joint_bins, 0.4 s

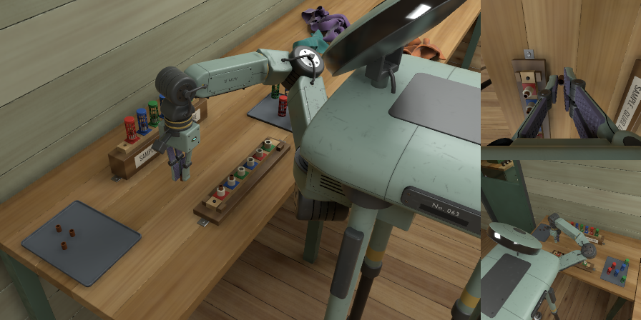R joints 59 108 -67 125 -62 97 -18, 570 55 112, 1 0 -100, 100 0 1, 9. Torso joints 552. Base. Camera -26 730 882, 41 -65 -63, -84 -54 1

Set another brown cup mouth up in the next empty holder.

185 118 145 152 136 135 98 15 129 128 128 128
